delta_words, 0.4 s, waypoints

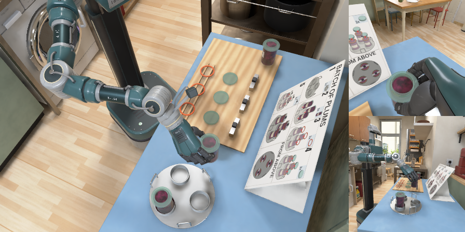R 13 889 418, 54 84 11, 19 1 -98, 49, tips 14 11 124, 20 75 125, 3 73 126, -12 67 122, -28 69 109. Camera 1052, -9 85 52, 99 10 0

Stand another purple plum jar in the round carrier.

R left 41 down 34 near 122 tipnear 1 cw 1 close 15t502523497i500486497m501491498r500500500l500500500
